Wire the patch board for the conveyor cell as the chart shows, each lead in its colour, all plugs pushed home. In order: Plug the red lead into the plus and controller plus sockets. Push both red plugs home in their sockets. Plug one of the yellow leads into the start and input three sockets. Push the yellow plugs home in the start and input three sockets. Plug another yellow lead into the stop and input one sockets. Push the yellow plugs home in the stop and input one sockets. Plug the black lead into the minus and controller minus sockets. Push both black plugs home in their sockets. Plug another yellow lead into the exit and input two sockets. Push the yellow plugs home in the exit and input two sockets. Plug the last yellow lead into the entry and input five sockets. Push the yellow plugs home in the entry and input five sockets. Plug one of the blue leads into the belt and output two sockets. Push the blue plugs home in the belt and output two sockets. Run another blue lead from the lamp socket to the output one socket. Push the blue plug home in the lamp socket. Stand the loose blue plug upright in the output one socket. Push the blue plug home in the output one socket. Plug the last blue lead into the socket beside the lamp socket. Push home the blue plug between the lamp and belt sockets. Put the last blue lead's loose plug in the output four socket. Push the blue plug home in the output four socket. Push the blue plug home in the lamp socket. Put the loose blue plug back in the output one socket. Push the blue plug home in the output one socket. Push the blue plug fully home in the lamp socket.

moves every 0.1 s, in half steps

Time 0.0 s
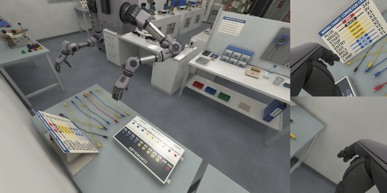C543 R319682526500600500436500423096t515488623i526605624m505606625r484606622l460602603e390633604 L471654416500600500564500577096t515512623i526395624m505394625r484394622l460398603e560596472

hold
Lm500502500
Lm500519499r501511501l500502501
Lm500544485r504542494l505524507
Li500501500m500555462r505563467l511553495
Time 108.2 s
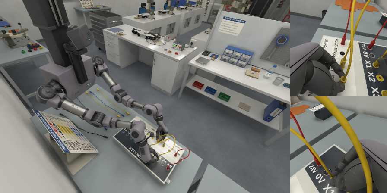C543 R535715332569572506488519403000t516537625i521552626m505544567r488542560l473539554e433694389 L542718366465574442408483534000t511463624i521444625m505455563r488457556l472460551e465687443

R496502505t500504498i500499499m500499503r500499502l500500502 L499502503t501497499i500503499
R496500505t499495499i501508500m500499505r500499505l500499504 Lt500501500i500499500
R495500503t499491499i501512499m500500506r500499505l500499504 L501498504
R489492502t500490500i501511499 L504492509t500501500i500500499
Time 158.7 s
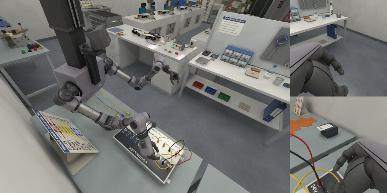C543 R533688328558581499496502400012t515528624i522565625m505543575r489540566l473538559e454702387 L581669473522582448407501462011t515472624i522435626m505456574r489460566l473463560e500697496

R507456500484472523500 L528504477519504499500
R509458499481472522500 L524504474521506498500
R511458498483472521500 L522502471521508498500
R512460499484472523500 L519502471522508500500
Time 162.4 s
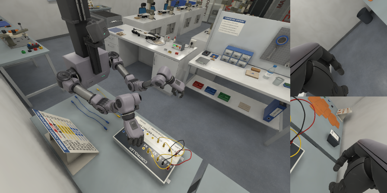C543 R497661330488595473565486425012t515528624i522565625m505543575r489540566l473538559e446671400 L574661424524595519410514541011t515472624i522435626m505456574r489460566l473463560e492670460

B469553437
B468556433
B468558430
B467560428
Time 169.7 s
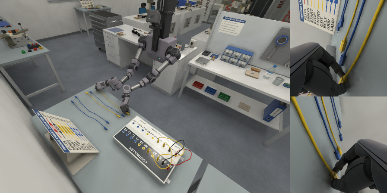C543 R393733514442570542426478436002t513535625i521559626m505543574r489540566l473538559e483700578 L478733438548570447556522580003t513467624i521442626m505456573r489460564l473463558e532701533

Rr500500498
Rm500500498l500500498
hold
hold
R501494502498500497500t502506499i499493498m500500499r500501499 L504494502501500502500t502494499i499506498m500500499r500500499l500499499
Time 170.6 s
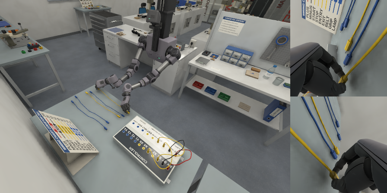C543 R393729515448577537424479438000t513535624i521558625m505543569r489540561l473538555e483700578 L479729439543576452554522582001t513466624i521443625m505456568r489460561l473462555e532702535

R501448504475504473500t502506498i499495498 L507448510523496528500t502495499i500505499r500499498l500499498
R502446503474504472500t502508498i500493498m500501498r500501498l500501498 L505446511524496529500t502493498i500506498
R502446503472504473500t501509497i499492497m500501498r500501498l500501498 L503446512524496529500t501492498i499508497m500499498r500499499l500499499
R504446502472504473500t501510497i499491497m500501498 L500446514526496528500t501491497i499509496m500499498r500499498l500499498
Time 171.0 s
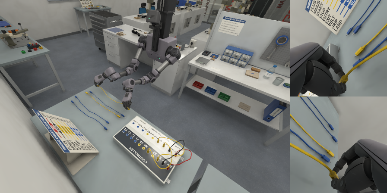C543 R394718515465591523419483444001t513535624i521558626m505544566r488542558l473539553e482699577 L480718441526591467547518586001t513466624i521443625m505456566r488459559l473461553e532701534

R504448502474504472500t502511497i499490496m500501497r500501498l500501498 L499448517526496528500t502490497i499510496m500499498
R506446501474504472500t503509498i499491497 L498446518524496529500t503489497i499510496m500500498r500499498
R506448501474504472500t503510497i499490496 L496448519524496529500l500499499
R507448500474504472500t503511497 L494450523526496528500t503491498i499508497m500500499r500499499
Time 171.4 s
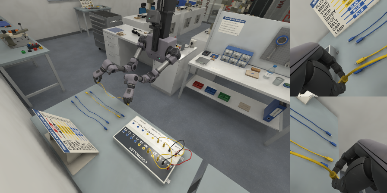C543 R396708515484599505415489449001t513536624i521558625m505545563r488543556l472540551e477696577 L479708446507599484542512590001t512466624i521444625m505455563r488458557l472460552e531699531

R507450500474504472500t503509497i499491497 L492448524526496528500t503490497i499510496
R509448499474504472500t503510497i499490497 L489448527524496529500
R509448499474504472500t503509497i499491497 L487450528524496529500t503489497
R512450497474504472500t502508498i499492497 L485452532526496528500t503491498i499508497
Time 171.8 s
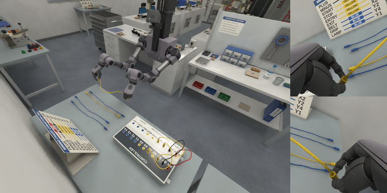C543 R399697514504599486412497453001t513536624i521558626m505545563r488543556l472540551e471692578 L476698452486599502538504592001t512466624i521444625m505455563r488457556l472460551e531696528

R512452497474504472500i499491496 L483450533526496528500t503490497i499510496
R513452494472504473500t503508498i500492497 L480452535524496529500
R513452494472504473500t503510497i499492497 L477452537524498529500t503489497
R516454494474504472500t503509498i500493498 L475454541524498529500t503491497i499508497
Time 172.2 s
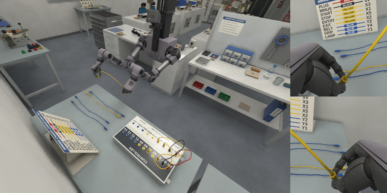C543 R402687512522592467411505455001t513535624i521558625m505545563r488543556l472540551e465690580 L471687460466592518536495593001t512466624i521444625m505455563r488457556l472460551e530694526

R517452493474504472500t503508498i500494498 L473452542526496531500t503492498
R518452491474504472500t502506498i499495498m500500501 L468454546527496530500t503494498i499506498
R519454489472504473500t502505498m500499502r500500501l500500501 L466454547526496528500i500505498m500500501l500501501
R518464491477504477500t502506498i500494498 L472462541520498523500t503496499i500504499r500501501
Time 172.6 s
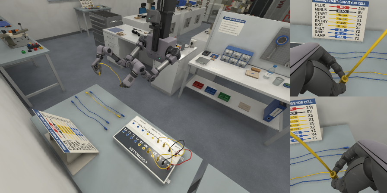C543 R406678510536580452411513456001t513536624i521558625m505545563r488543556l472540551e461689582 L465678469449580531535487593002t513466624i521444625m505455563r488457556l472460551e529693528

R514472493483502482500t502505499i500495499r500499502l500499502 L476470533515498519500m500501502r500501502l500501502
R507484496491500489500m500500501 L488484518509500511500t502496499m500501502
Rr500499502 L494494506503500505500t501495499m500501502r500501502
Rm500500502 Lm500500502
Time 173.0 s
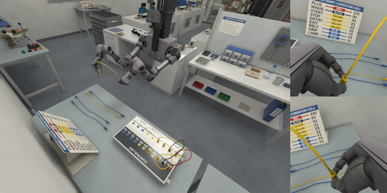C543 R409673508543570444412518456001t513535624i521558626m505544565r488542558l473539553e460689583 L460673475440571537536482592002t514466624i521443626m505456565r488458558l472461553e527693529

Rt501505498
hold
hold
hold
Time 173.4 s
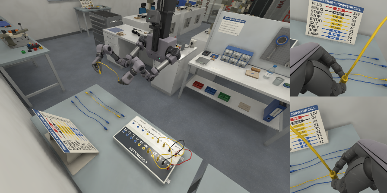C543 R409673508543570444412518456001t513535624i521558626m505544567r488541559l473539553e460689583 L460673474440571537536482592002t513466624i521443626m505456567r488459559l472461553e527693529

hold
B500499501
B502497503
B504493507
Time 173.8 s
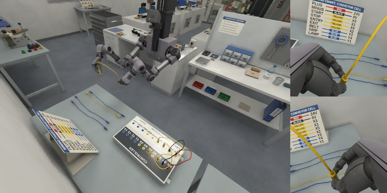C543 R409673508543570444412518455001t513535624i521558626m505544567r488541559l473539553e459689583 L461673474440571537535482592002t513466624i521443626m505456567r488459559l472461553e527693529

B506489512
Lt500496499l500500501 B508484518
B511480522
B514476527
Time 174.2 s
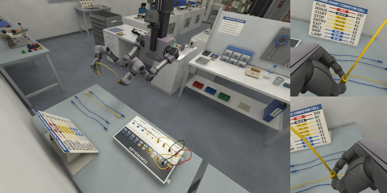C543 R407673503546570446415518451001t513535624i521558626m505544567r488541559l473539553e454689580 L461673472438571534531482593002t513466624i521443626m505456567r488459559l472461554e525693530

B516472531
B518468536
B521464539
B523461543
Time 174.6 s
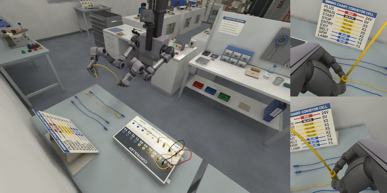C543 R405673493550570450419518444001t513535624i521558626m505544567r488541559l473539553e443689573 L460673467436571529523482596002t512466624i521443626m505456567r488459559l472461554e518693530

B525458547
B526456550
B528452554
B530449557
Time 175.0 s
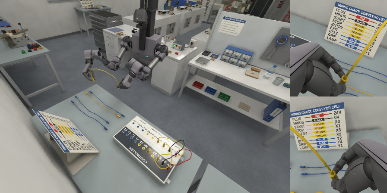C543 R402673475557570458429518432001t513535624i521558626m505544567r488541559l473539553e429689561 L461673457432571518508482598002t512466624i521443626m505456567r488459559l472461554e509693529

Rt500505499l500500501 B533445562
B535444564
B536442566
B537439569
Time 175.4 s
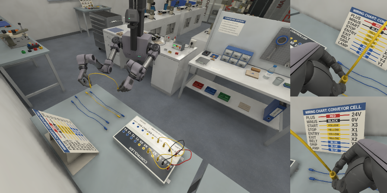C543 R402673454564571469442518421001t512535624i521558626m505544567r488541559l473539554e413689543 L463673447430571506490482598002t512466624i521443626m505456567r488459559l472461554e498693526

B539437571
Lt502495499i500506498 B540435573
Lt502493498i500507497m500500499l500500499 B541434574
Lt502496499i500505498r500499499 B542433576
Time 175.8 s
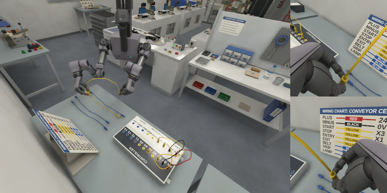C543 R407673430569571483459518410001t512535624i521558626m505544567r488541559l473539554e400689520 L468673436430571491471482594001t513466624i521444625m505456567r488459559l472461554e486693520

Lt502495499 B542433577
Lt502494499i500506498 B542433577
Lt501495499i500505499 B543431578
Li500505498 B543431578
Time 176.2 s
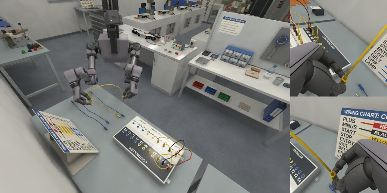C543 R418673406571570499480518404001t512535624i521558626m505544567r488541559l473539554e391689492 L476673425434571476451482585001t513466624i521443625m505456566r488458558l472461553e475693512

Lt501494498i499506497 B542433576
Rt503504499i500495498 Lt502495499i500505498m500500499 B541434576
Li500504499m500499500 B541435575
B541434576
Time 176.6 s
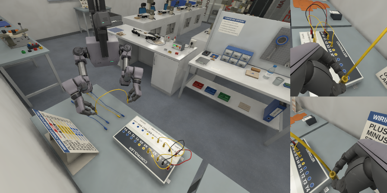C543 R433673386569570514502518402002t513535624i521558625m505544567r488541559l473539554e388689464 L486673417440571462433482572002t513466624i521443625m505456565r488458558l472461553e467693501

Rt501506499i499494498 Li499506498m500500501r500501501 B540435573
Rt501505499i500496499 Lt501494498i499508497 B539437571
Rt501507498i500495498 Lt501492498m500500499r500500499l500500499 B537439568
Rt501507498i499493498m500500499r500500499l500500499 Lt501496499i500504499 B536441567
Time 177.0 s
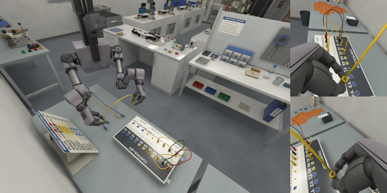C543 R449673371566571527519518404002t513535624i521558626m505544567r488541559l473539554e392689437 L495673411448571452421482559001t513466624i521444625m505456566r488459559l472461553e460693489

Rt501506498i500494498 Lt502495499i500505499r500500499 B534443564
Rt502507498i500493497 Lt502496499i500504499l500500501 B534445563
Rt502508498i499492497m500500498r500501499l500500499 Lt502495499i500505498m500501501r500500501 B532448559
Rt502509498i499491497r500501498l500501498 Lt501496499 B530450556
